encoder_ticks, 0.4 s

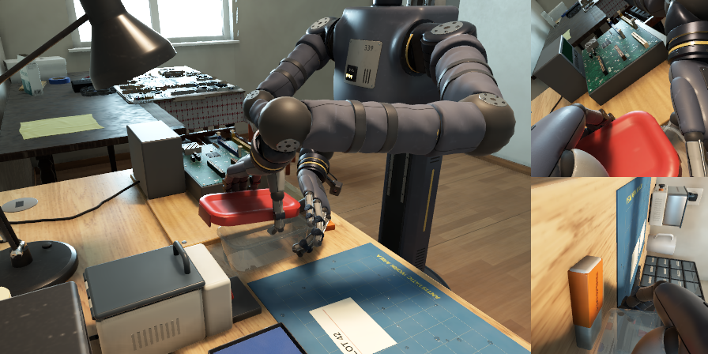R joints 59 -11 -91 77 4 -47 2, 510 287 6, 81 7 -59, -5 100 5, 69, tips 9 7 124, 20 89 125, 3 91 125, -17 142 101, -38 124 84. L joints 67 51 -61 72 113 -85 -71, 555 277 74, -5 -7 -100, 0 100 -7, 95, tips 16 8 123, 21 -108 123, 3 -96 126, -13 -99 121, -28 -105 101. Torso joints 554. Camera 856 861 408, -43 -82 -38, -88 47 -1
2725,1918,1008,2920,2099,1513,2073,69,9,7,124,20,89,125,3,91,125,-17,142,101,-38,124,84,2814,2623,1351,2871,3333,1075,1238,95,16,8,123,21,-108,123,3,-96,126,-13,-99,121,-28,-105,101,554

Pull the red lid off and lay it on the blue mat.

2724,1917,1005,2912,2103,1518,2072,54,19,59,111,20,64,122,4,68,121,-17,142,101,-39,125,83,2865,2613,1341,2836,3333,1082,1257,80,12,-36,123,20,-78,129,5,-78,124,-11,-88,123,-28,-102,103,553
